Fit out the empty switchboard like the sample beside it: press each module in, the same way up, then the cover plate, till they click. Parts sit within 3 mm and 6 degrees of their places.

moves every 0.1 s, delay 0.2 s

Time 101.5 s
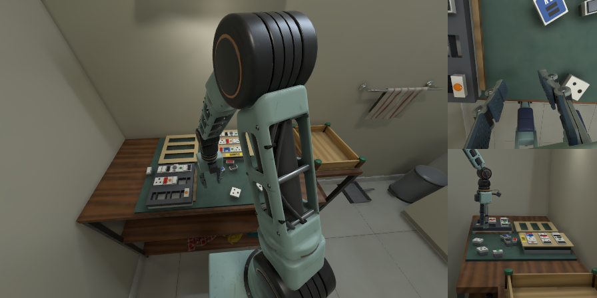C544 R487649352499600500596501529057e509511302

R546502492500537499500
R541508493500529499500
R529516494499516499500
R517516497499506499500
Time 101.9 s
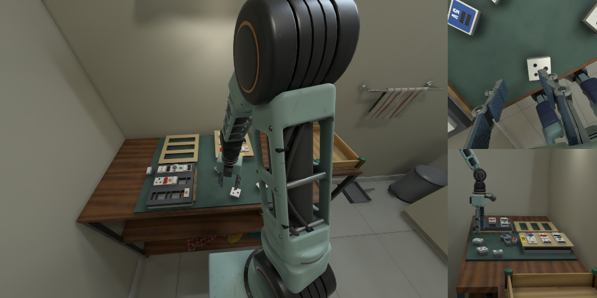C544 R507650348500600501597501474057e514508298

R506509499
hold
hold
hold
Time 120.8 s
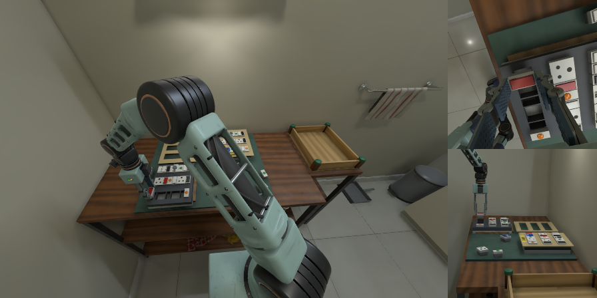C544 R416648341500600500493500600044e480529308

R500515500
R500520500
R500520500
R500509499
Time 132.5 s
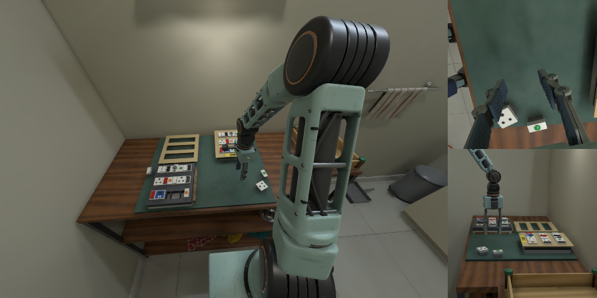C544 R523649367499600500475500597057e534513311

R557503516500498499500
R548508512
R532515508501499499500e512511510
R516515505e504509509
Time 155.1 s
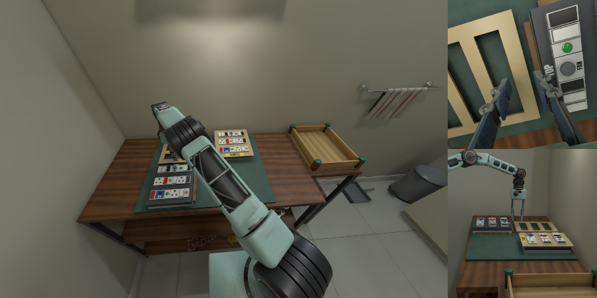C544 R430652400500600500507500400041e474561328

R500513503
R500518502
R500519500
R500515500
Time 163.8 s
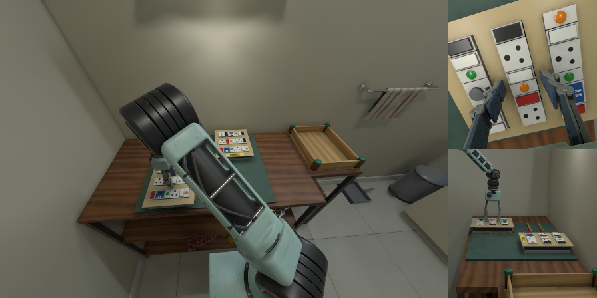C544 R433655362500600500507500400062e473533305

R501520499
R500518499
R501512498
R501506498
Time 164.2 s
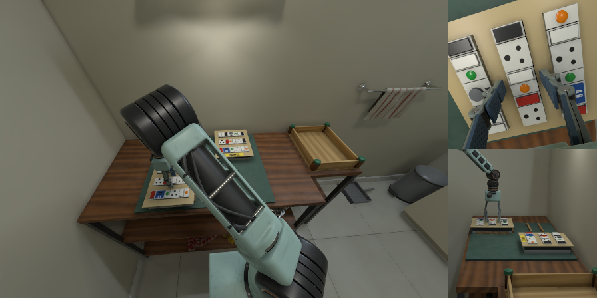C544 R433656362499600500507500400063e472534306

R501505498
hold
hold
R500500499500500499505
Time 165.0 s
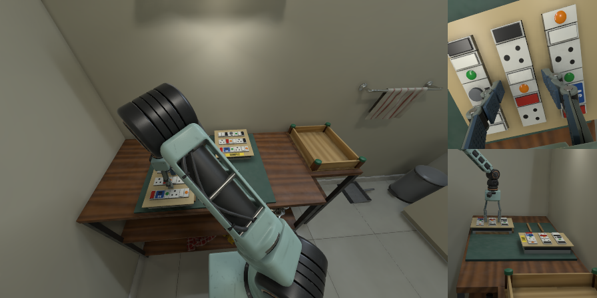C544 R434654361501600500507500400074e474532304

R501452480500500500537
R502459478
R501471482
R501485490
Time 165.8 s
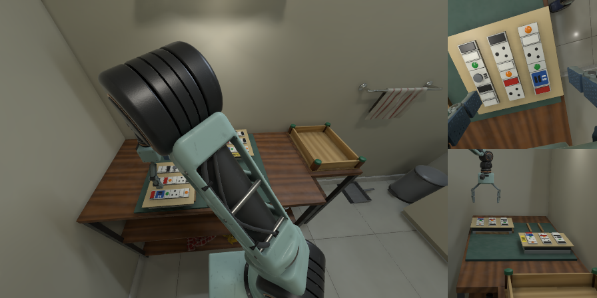C544 R435629351500600500507500400138e483518291

hold
hold
hold
hold
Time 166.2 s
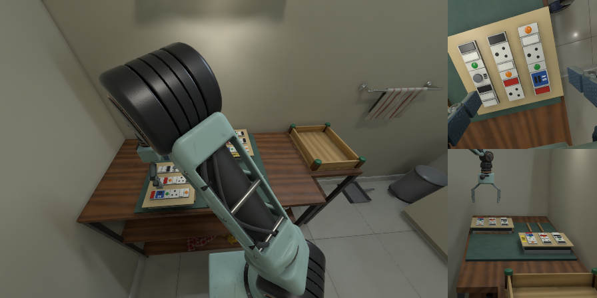C544 R435629351500600500507500400138e483518291

hold
hold
hold
hold
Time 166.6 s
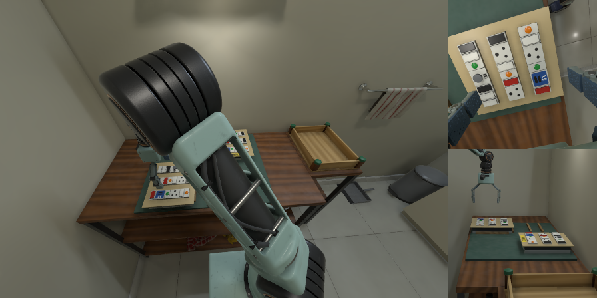C544 R435629351500600500507500400138e483518291

done
